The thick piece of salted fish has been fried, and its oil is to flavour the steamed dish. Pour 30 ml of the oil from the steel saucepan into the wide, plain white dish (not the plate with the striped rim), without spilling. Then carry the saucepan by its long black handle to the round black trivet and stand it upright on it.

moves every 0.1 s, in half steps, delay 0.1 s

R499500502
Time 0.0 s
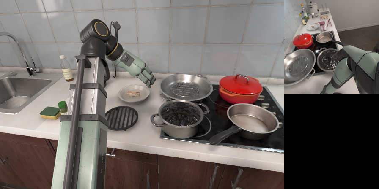C534 R496578403517579559580524445096t515488623i521606624m504606625r487607622e462548367

R504502501t500503501i500497501m500496500r500496500
R511506499501502498500t500507501i500493501m500493500r500493500
R529514495501504496500t500510501i500490501m500490500r500490500
R550522489502508492500t500511500i500490500m500490500r500490500
R575534483503512490500t500510500i500490500m500489500r500490500
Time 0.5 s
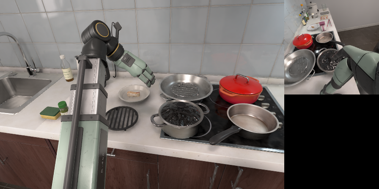C534 R496578403517579559580524445092t515493624i521600626m504601625r488601622e463549367

R597544475506516487500t500510500i500490500m500489500r500490500
R612554467507520485500t500510500i500490500m500489500r500489500
R621560460506522483500t500506500i500496500m500495500r500495500
R626560451506524481500t500504500i500496500m500495500r500495500
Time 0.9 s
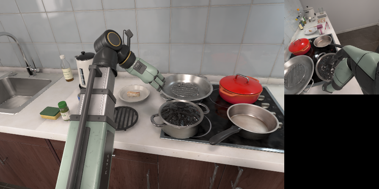C534 R508584401524577559577521440065t515506624i521586626m504587625r488588622e471556364

R626562444504524480500t500503500m500499500
R626560438505524478500t501514499i500491499m500496499
R623560433503524478500t500501500i500499500m500499500
R620560428502524480500t500508500i500496500m500497500
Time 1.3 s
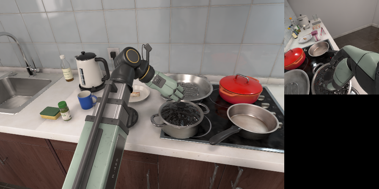C534 R530594392540571557571516431050t515515624i521579625m504581625r488581622e482568359

R616560422502524480500t499495500i500503500m500501500
R611560418501524479500m500501500
R606558415501524479500
R594552419500522481500
